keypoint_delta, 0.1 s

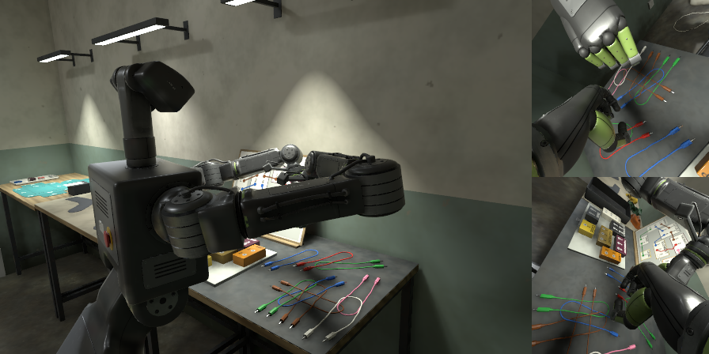R 70 358 971, 0 100 0, -47 0 88, 11, tips 17 28 106, 18 66 108, 6 43 74, -10 40 66, -22 39 60. L 100 388 1094, -8 99 13, -47 -16 87, 12, tips 17 -28 106, 17 -66 108, 6 -43 74, -10 -40 66, -21 -39 60. Base. Camera 564, -1 21 98, 100 4 0

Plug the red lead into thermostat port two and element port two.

R500500499497500504502499496t500500500i500500500m500500500r500500500l501500500 L499500499500499506504500498t500500500i499500500m500500501r500500500l500500500 B526518479
